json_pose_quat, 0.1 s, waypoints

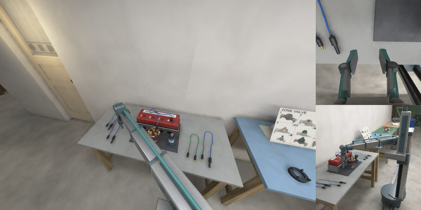R 548 619 165, 1 0 -100, 7 -100 0, 44. Base. Camera 38 191 901, 76 19 -63, 25 -97 0
{"arm": {"position": [0.548, 0.619, 0.165], "rotation": [0.002, 0.999, 0.034, 0.003], "gripper": 0.044}, "base": [0.000, 0.000, 0.000]}

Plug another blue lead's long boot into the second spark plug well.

{"arm": {"position": [0.549, 0.725, 0.118], "rotation": [0.012, 0.988, 0.088, -0.122]}}
